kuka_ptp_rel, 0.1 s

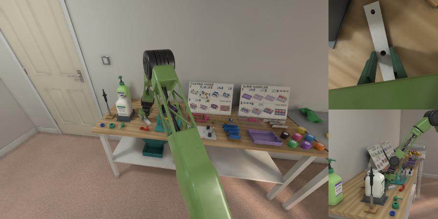R joints -9 48 96 20 17 -34, 980 164 7, 31 15 -94, 42 -91 0, 31. Torso joints 536. Base. Head -12 33. Camera 27 176 718, 82 -17 -54, -21 -98 0

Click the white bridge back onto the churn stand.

PTP_REL {A1 0.00, A2 -0.31, A3 -0.07, A4 -0.39, A5 0.36, A6 0.41}
GRIP(1.2)
